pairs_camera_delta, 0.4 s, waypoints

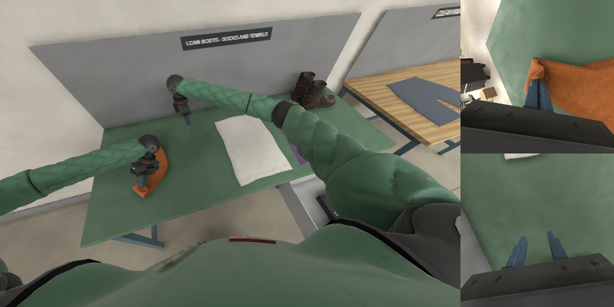R -243 -189 865, 0 58 81, 42 74 -53, 40. L -415 144 730, -33 88 34, 42 -19 89, 3. Base. Head -8 54. Camera 917, 0 -58 -81

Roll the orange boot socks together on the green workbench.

R: position x=-1 y=+1 z=+0 rotation rx=-0.2 ry=+0.2 rz=+0.3 | L: position x=+3 y=-2 z=+6 rotation rx=-1.9 ry=-0.8 rz=+0.6 grip=-3 | base forward=+0 left=+0 turn_left=+0.0
